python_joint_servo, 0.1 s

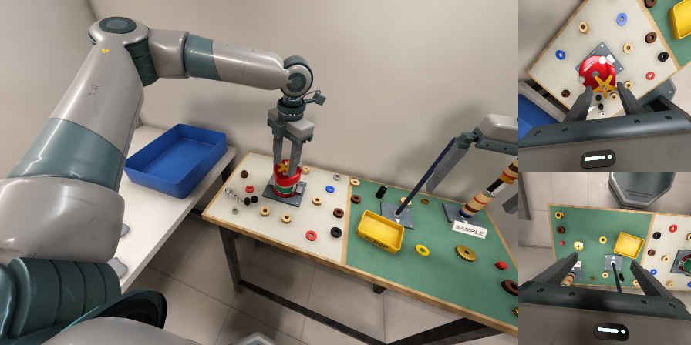R joints 101 44 -82 103 -79 103 -120, 585 -247 993, 0 0 -100, 0 100 0, 128. L joints 112 36 -108 106 106 -80 38, 579 171 923, 0 0 -100, -48 -88 0, 59. Torso joints 587. Base. Camera 130 37 1319, 66 33 -68, 44 -90 0
right.servo_j([1.767, 0.774, -1.438, 1.797, -1.371, 1.797, -2.086])
right.gripper.move(0.128)
left.servo_j([1.957, 0.622, -1.891, 1.858, 1.844, -1.404, 0.659])
left.gripper.move(0.059)
torso.move(0.587)
base.move(0.000, 0.000, 0.000)

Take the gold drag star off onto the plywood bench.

left.servo_j([1.991, 0.604, -1.938, 1.853, 1.872, -1.371, 1.288])
left.gripper.move(0.049)
